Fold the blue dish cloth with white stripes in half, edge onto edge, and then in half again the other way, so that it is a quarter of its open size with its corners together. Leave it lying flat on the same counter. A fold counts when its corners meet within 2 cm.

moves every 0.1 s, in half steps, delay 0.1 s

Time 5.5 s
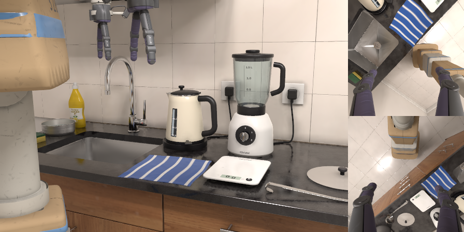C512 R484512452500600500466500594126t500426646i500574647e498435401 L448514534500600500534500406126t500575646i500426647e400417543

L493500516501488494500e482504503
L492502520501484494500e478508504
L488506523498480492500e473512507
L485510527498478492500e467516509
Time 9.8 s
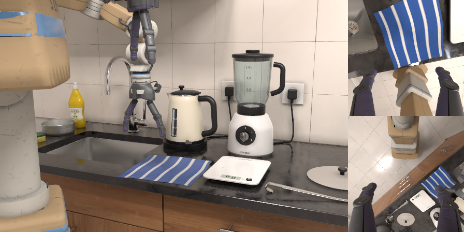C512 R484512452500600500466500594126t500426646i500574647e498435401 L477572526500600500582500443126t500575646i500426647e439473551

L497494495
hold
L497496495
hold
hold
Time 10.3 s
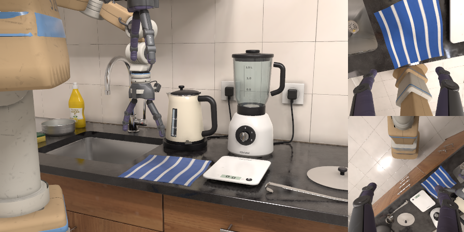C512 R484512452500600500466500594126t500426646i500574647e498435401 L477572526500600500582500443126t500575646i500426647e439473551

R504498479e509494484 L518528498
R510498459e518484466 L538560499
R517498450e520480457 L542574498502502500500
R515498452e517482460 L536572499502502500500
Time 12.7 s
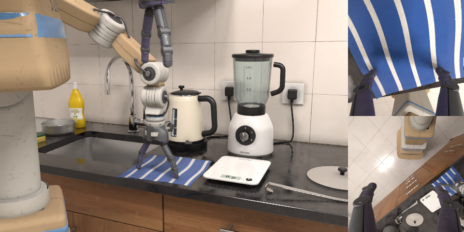C512 R493512428500600500466500594126t500426646i500574647e506425378 L487605526500600500582500442126t500575646i500426647e450494535

L497500495500504500500
L491500487500508500500
L485498476502510500500
L480500469500512500500
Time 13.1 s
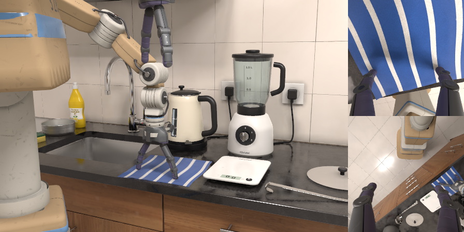C512 R493512428500600500466500594126t500426646i500574647e506425378 L486605525500600500580500440126t500575646i500425646e450494535

L482500473500510500500
L488498482
L494498491500502500500i500502501
hold
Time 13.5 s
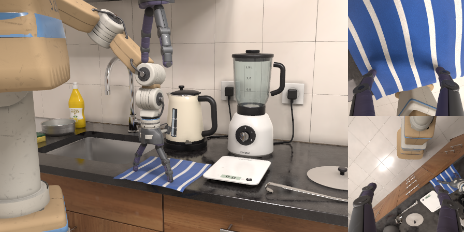C512 R493512428500600500466500594126t500426646i500574647e506425378 L483605520500600500576500435126t500575646i500425646e450494535

hold
L504474489504514497500t500488500i500513500
L510454480509530494500
L513464475513534495500t500489500i500511500
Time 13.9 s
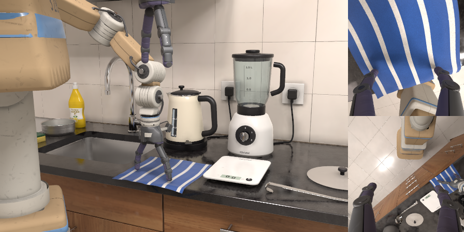C512 R493512428500600500466500594126t500426646i500574647e506425378 L484603520501600501573500432126t500572646i500429647e450493536

L517486472514534497500t500493500i500511500
L520496469516534497500t500494500i500511500
L522498469516534497500t500495500i500511500
L525496471516532497500t500494500i500511500
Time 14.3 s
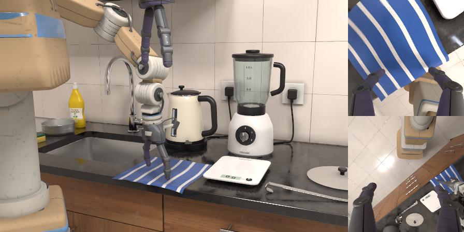C512 R493512428500600500466500594126t500426646i500574647e506425378 L488599514506599512550507414095t500558646i500447647e455490532

L525496471516532497500t500493500i500511500
L525496471514532497500t500492500i500511500
L524496469516534499500t500492500i500511500
L524496469516534499500t500492500i500512500e514516458
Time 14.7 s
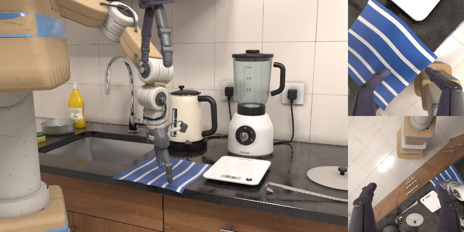C512 R493512428500600500466500594126t500426646i500574647e506425378 L494599508512597520528516405074t500549646i500459647e461490522

L523498471516534497500t500492500i500505500e511514463
L517498474516532497500t500492500i500505500e513508461
L517498472516532497500t500489500i500503500e511510461
L513498475514532497500t500497499i500507498e505514473
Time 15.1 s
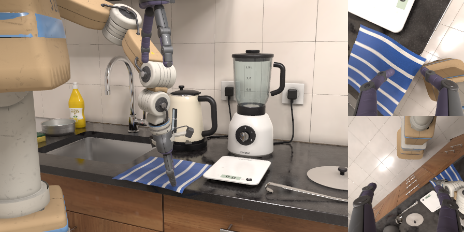C512 R493512428500600500466500594126t500426646i500574647e506425378 L499599503519594527506526404057t500540646i500467647e465492514

L511498475516534497500t500488497i500522494
L507504474518532498500t500496499i500504499
L505514475520528500500t500488498i500512497e501526451
L506522478522528500500t500501502i500489503e492538451
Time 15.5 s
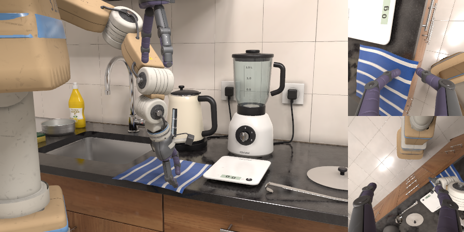C512 R493512428500600500466500594126t500426646i500574647e506425378 L503600497528590534481540410033t500529645i500480644e466495506

L503528485522526500500t500502501
L504530497516518499500
L506528509508510498500
L508516521
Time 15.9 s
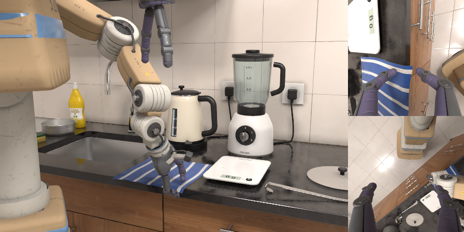C512 R493512428500600500466500594126t500426646i500574647e506425378 L504607495534585541467551420042t500530646i500471647e464502496

L509504527
L506498519
L502496510
hold
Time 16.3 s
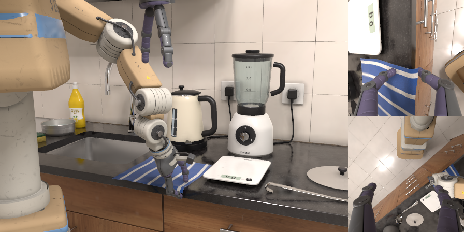C512 R493512428500600500466500594126t500426646i500574647e506425378 L506608500534585541467551421043t500530646i500470647e463503497

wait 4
L498498500
L496498503
hold
L498496500
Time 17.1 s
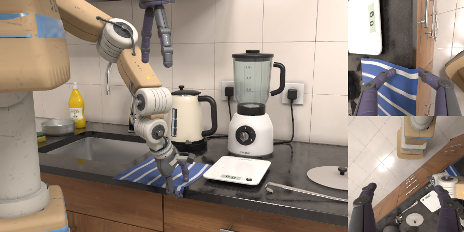C512 R493512428500600500466500594126t500426646i500574647e506425378 L506608500534585541467551421043t500530646i500470647e463503497

hold
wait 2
L495494495t500496500i500505500
L495490493
L494488491t500496500i500505500
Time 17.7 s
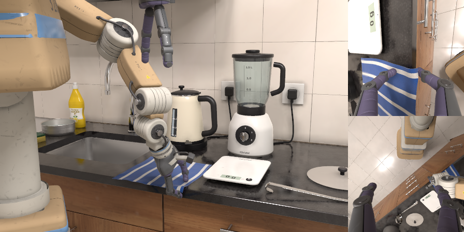C512 R493512428500600500466500594126t500426646i500574647e506425378 L506608500534585541467551421042t500529646i500471647e463503497

L494490491t500496500i500505500
L493492493t500496500i500505500
L493492493t500496500i500505500
L495492493t500496500i500505500
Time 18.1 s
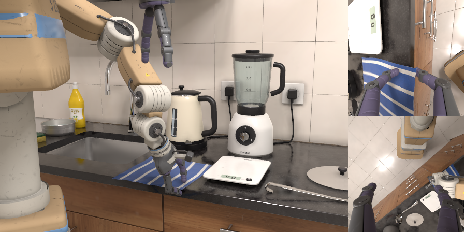C512 R493512428500600500466500594126t500426646i500574647e506425378 L505607498534585541467551421030t500524646i500478647e464502497

L495492493t500496500i500505500
L495492495t500496500i500505500
L495494497t500496500i500505500
L497494496t500496500i500505500
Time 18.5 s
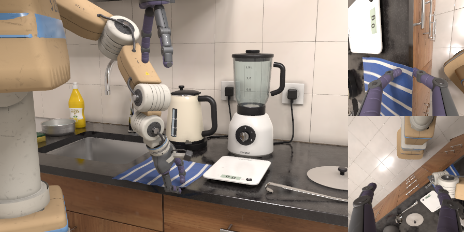C512 R493512428500600500466500594126t500426646i500574647e506425378 L505605497534585541467551421019t500519646i500483647e464502497

Lt500496500i500505500
L498496498t500496500i500505500
L496496499t500496501i500505500
Lt500496501i500505500
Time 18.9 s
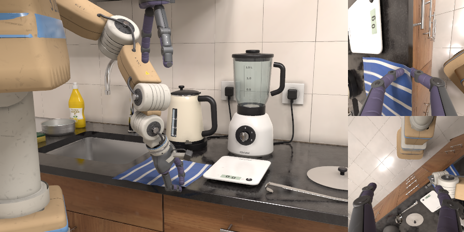C512 R493512428500600500466500594126t500426646i500574647e506425378 L505605496534585541467551421007t500513646i500490647e464501497

Lt500495500i500506500
Lt500494500i500506500
Lt500494500i500506500
Lt500493499i500507499
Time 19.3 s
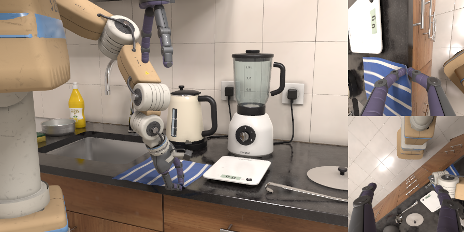C512 R493512428500600500466500594126t500426646i500574647e506425378 L504605496534585541467551421000t500510647i500493648e464501497

Lt500493497i500510496
L496494501500498500500t500483491i500524487
L488476511495488493500t500474486i500535478
L478458521487476488500t500471483i500538474
L474462532484470489500
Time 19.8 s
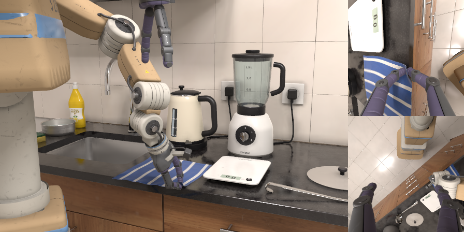C512 R493512428500600500466500594126t500426646i500574647e506425378 L503603497534585541471551419000t500509648i500494648e465500500

L475472540482470491500
L474480546480470494500
L473482550479470496500
L472486554479470496500
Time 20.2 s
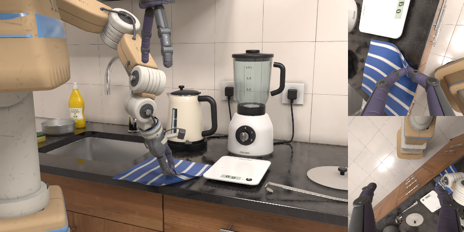C512 R493512428500600500466500594126t500426646i500574647e506425378 L498597505532588536494540409000t500509648i500495647e463495515

L472488554479470496500
L472492552481470496500
L475494548481470496500i500536476
L472496544483468495500
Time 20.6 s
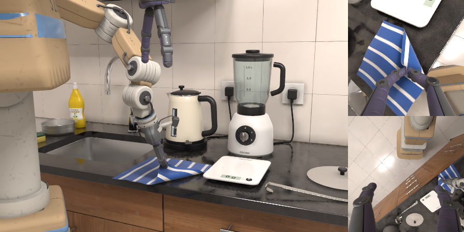C512 R493512428500600500466500594126t500426646i500574647e506425378 L492595517527592529517525405000t500509648i500496647e455491531

L470496547485466495500
L470498545487466496500
L470496545487466496500
L468496545487466494500
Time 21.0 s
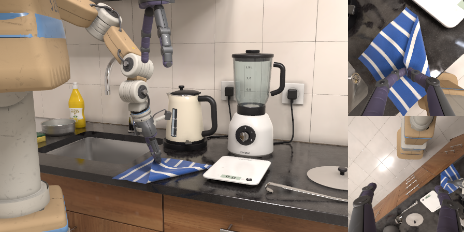C512 R493512428500600500466500594126t500426646i500574647e506425378 L487595526524594525538514409000t500509648i500496647e446489542

L468496543487466494500
L469496539489466496500
L470496534489464494500
L469496531487464494500
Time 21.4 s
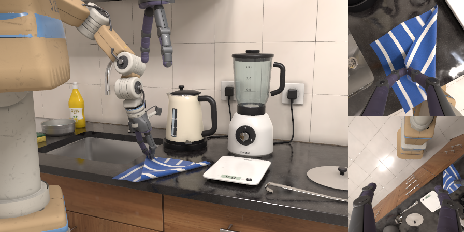C512 R493512428500600500466500594126t500426646i500574647e506425378 L480595537521595521563503422000t500509648i500496647e436488549

L470496524487466494500
L473496518489466494500
L473496509489466494500
L474496503491466494500
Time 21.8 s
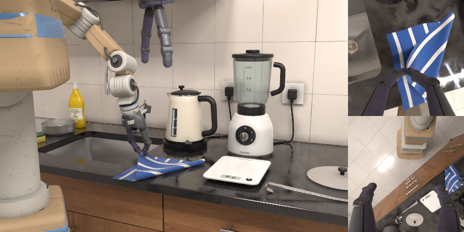C512 R493512428500600500466500594126t500426646i500574647e506425378 L474595543520596518579494439000t500509648i500495647e427487554

L472494501492466491500
L470494502492466491500
L469492498492464491500
L469492496492466491500
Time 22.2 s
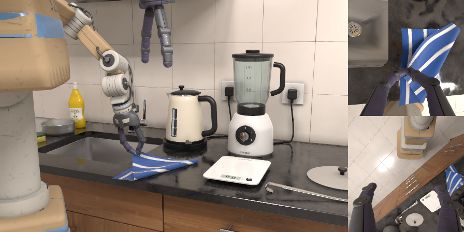C512 R493512428500600500466500594126t500426646i500574647e506425378 L468594544522596516593485466000t500509648i500496647e420487556

L467492496492466491500
L471492496492464489500
L472494493492464491500
L476494492492466491500
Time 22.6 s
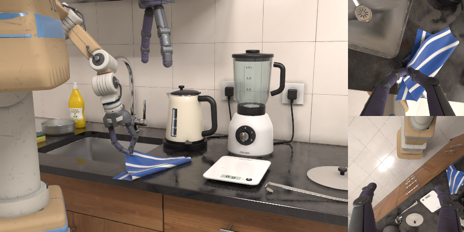C512 R493512428500600500466500594126t500426646i500574647e506425378 L461593544524596516597477493000t500509648i500496647e412487558

L480496492494466489500
L482498489493466487500
L485498485491466485500
L488496482491468485500
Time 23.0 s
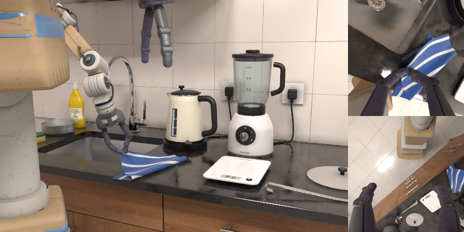C512 R493512428500600500466500594126t500426646i500574647e506425378 L457593542527595518593470519000t500509648i500496647e407487558

L489496476491468485500
L493498473491466485500
L496498470493468487500
L498498470493468487500
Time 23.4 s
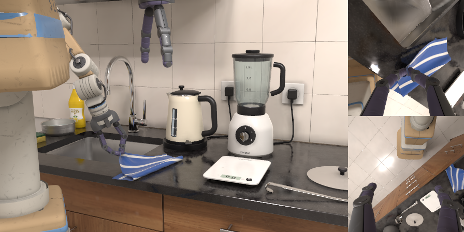C512 R493512428500600500466500594126t500426646i500574647e506425378 L455593538532593519582463544000t500509648i500496647e403489558

L499496472493472487500
L500496480494482491500
L500498490497492496500
hold
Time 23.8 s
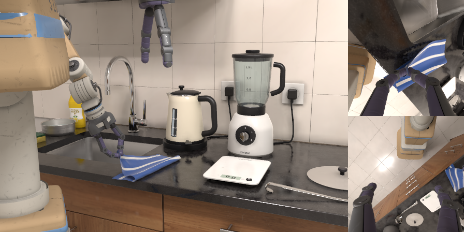C512 R493512428500600500466500594126t500426646i500574647e506425378 L455593533536591521568459561000t500509648i500496647e402492557

hold
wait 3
L499496496
L499496494
hold
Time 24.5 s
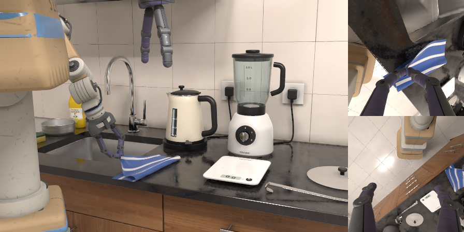C512 R493512428500600500466500594126t500426646i500574647e506425378 L455593533536591521567459561000t500509648i500496647e403492557

hold
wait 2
L518496488e526504497
L536496477500498498500
L537496470499494494500
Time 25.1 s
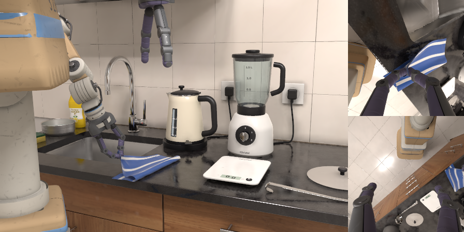C512 R493512428500600500466500594126t500426646i500574647e506425378 L457593532536591521567459561000t500509648i500496647e405492556

L526498468498490490500
L518500468499486486500
L513500471499484486500
L504500481498488490500
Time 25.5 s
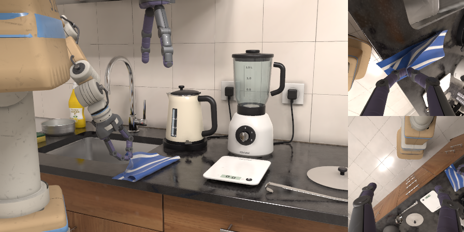C512 R493512428500600500466500594126t500426646i500574647e506425378 L463593526540589522561456565000t500509648i500496647e410497554

hold
L499498496500498498500
hold
hold
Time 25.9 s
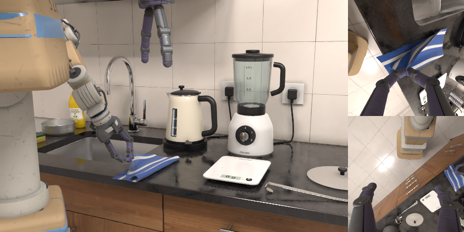C512 R493512428500600500466500594126t500426646i500574647e506425378 L465593523543587524554453570000t500509648i500496647e411499553

hold
hold
L517482505503512505500
L537466511509524513500
L542462516509528516500
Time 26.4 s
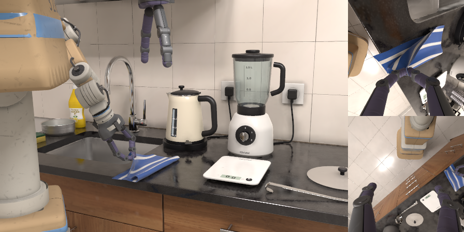C512 R493512428500600500466500594126t500426646i500574647e506425378 L468591524542587523559454566000t500509648i500496647e411499553

L542466516510528518500
L540470515510528518500
L541474510509528516500
L544478504509528515500
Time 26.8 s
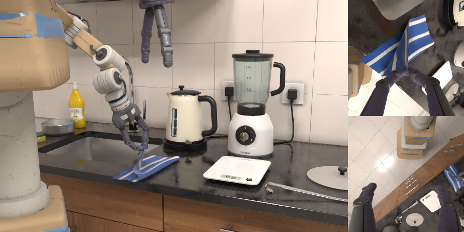C512 R493512428500600500466500594126t500426646i500574647e506425378 L477585528536591521577458548000t500509648i500496647e419494553

L546480497509530515500
L539482490509528515500
L531484482509528515500
L522486469509528513500
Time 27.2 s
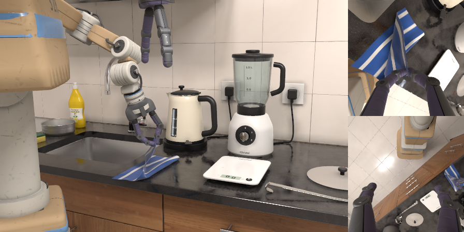C512 R493512428500600500466500594126t500426646i500574647e506425378 L486581527531593520589465528000t500509648i500496647e429492551

L519488462508526509500
L511492471505516505500
L505494483
L498496492502502502500
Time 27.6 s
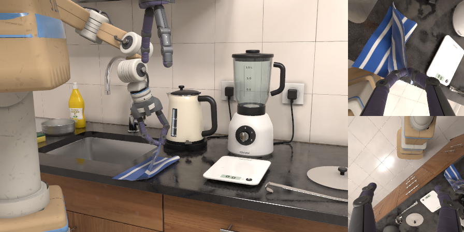C512 R493512428500600500466500594126t500426646i500574647e506425378 L489580521528594519594469512000t500509648i500496647e438492546

hold
L500498498500500500500
hold
L497496496
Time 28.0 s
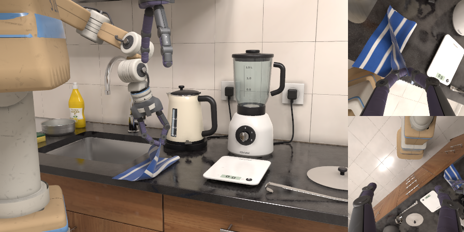C512 R493512428500600500466500594126t500426646i500574647e506425378 L489580521528594519595470512000t500509648i500496647e439492546

L497496496
hold
hold
hold
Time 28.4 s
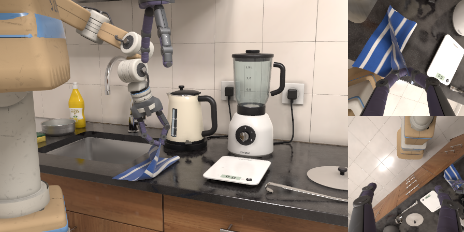C512 R493512428500600500466500594126t500426646i500574647e506425378 L489580521528594519595470512000t500509648i500496647e439492546

hold
L477498496497488495500e487498509
L456498494494476489500
L446502494493470485500
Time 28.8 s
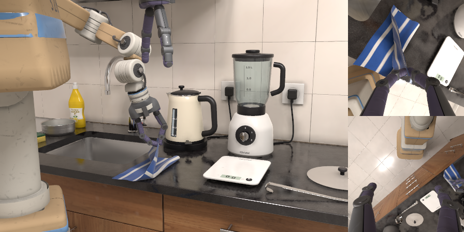C512 R493512428500600500466500594126t500426646i500574647e506425378 L486580521529594520593467518000t500509648i500496647e437492546

L448504494493470485500
L450508496493472487500
L452510495491472487500
L450516496491472485500
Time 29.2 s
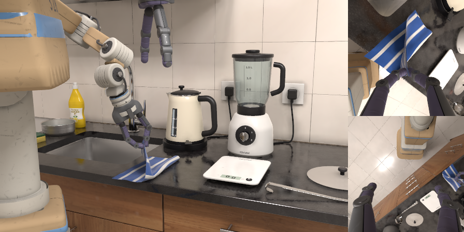C512 R493512428500600500466500594126t500426646i500574647e506425378 L475582520534591522582460539000t500509648i500496647e428495550

L450520496491472485500
L452524495491472485500
L454528495489472486500
L455534499491476487500
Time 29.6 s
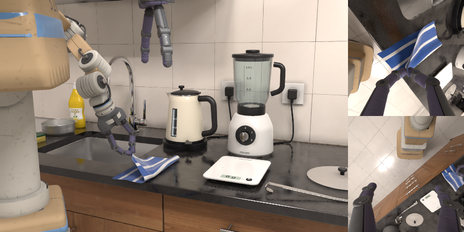C512 R493512428500600500466500594126t500426646i500574647e506425378 L465587520539589523567455559000t500509648i500496647e416497553

L458540502493482487500
L468542504496488489500
L482542502498492492500
L491538496499496494500
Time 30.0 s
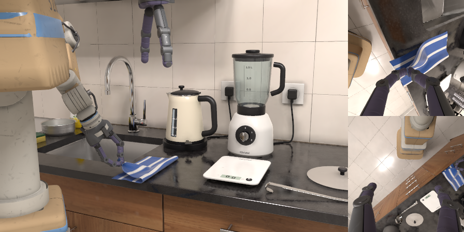C512 R493512428500600500466500594126t500426646i500574647e506425378 L457597521542587525555454569000t500509648i500496647e411501552

L497532495
L499520494
hold
hold
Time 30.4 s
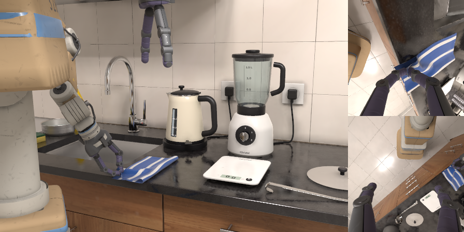C512 R493512428500600500466500594126t500426646i500574647e506425378 L457603520544587525554453570000t500509648i500496647e412505549

L498498498
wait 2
L494496491
L491496487
L494498489
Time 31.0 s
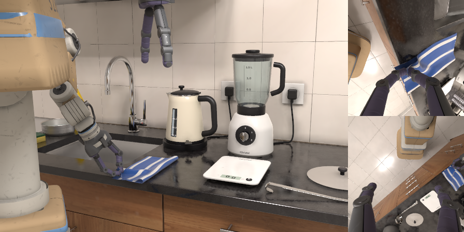C512 R493512428500600500466500594126t500426646i500574647e506425378 L456603520544587525554453570000t500509648i500496647e412506549

hold
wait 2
Lt500476486i500530480
Lt500495494i500508493
Lt500517498i500480499
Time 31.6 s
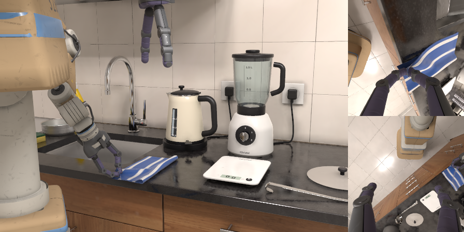C512 R493512428500600500466500594126t500426646i500574647e506425378 L456603519544587525554453570000t500510648i500496647e412506548

Lt500524499i500470500
Lt500526500i500467501
Lt500513500i500481501
L497496496i500493500
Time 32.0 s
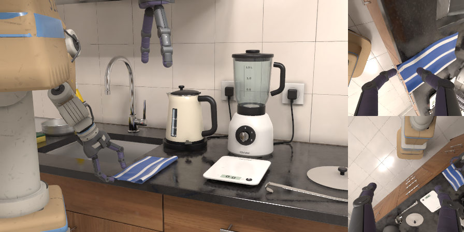C512 R493512428500600500466500594126t500426646i500574647e506425378 L456603519544587525554453570050t500534646i500468646e412506548

Lt500499500
Li500501500
L500496498
hold
hold
L497496496
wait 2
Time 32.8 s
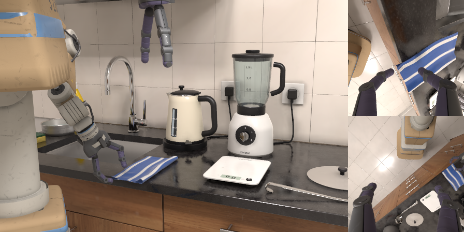C512 R493512428500600500466500594126t500426646i500574647e506425378 L456603519544587525554453570053t500535646i500466647e412506548

hold
L500498498502502500500
L499498496506508501500e497506496
L502502491510514500500
L507508486516522499500e507524482
L511516492514520499500e498526482
